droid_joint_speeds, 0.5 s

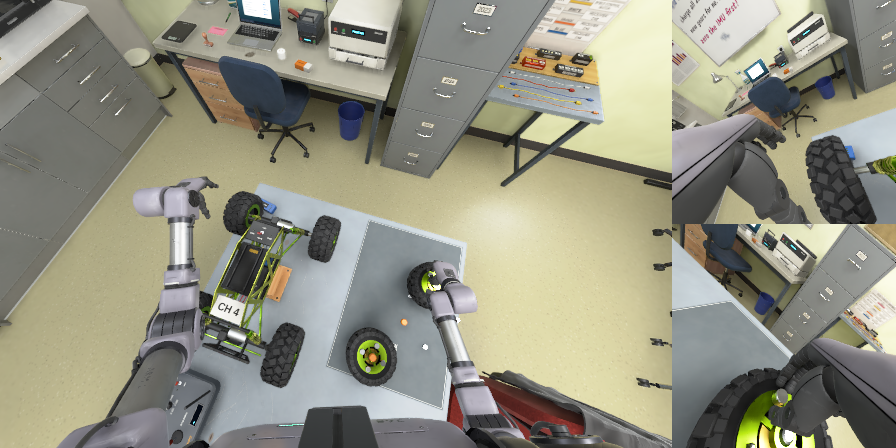R joints -21 15 89 4 -33 17, 337 -386 863, -1 0 -100, 98 -17 -1, 25, tips 15 27 124, 22 67 125, 5 67 125, -11 40 66, -27 38 59. L joints 22 22 82 23 -67 -3, 592 424 1073, 0 0 -100, -100 0 0, 96, tips 15 12 123, 26 -105 124, 5 -106 125, -16 -106 122, -40 -102 103. Torso joints 686. Base. Camera 216 -2 1773, 36 -1 -93, -4 -100 0

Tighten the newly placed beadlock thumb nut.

[0.26, 0.44, -0.16, 1.86, -0.64, -2.57, 0.74, 0.000, 0.000, 0.000, 0.000, 0.000, 0.000, 0.000, 0.000, 0.000, 0.000, 0.000, 0.000, 0.000, 0.000, 0.000, 0.00, 0.00, 0.00, 0.00, 0.00, 0.00, 0.00, 0.000, 0.000, 0.000, 0.000, 0.000, 0.000, 0.000, 0.000, 0.000, 0.000, 0.000, 0.000, 0.000, 0.000, 0.000, 0.000, 0.000, 0.000, 0.000]
